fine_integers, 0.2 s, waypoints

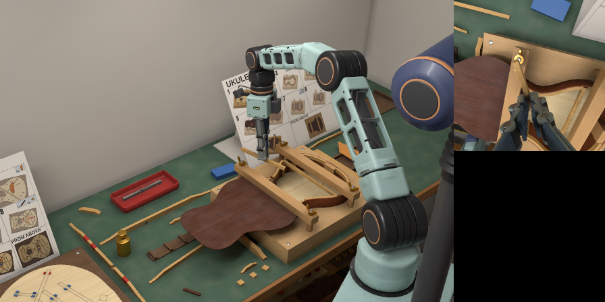R 487 -341 117, -14 14 -98, 11 -98 -16, 7. Base. Camera -154 1111 1216, 38 -73 -57, -88 -47 1
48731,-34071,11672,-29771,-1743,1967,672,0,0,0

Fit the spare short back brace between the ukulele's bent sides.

43401,-33543,11212,-28653,2376,3582,0,-16,-7,0
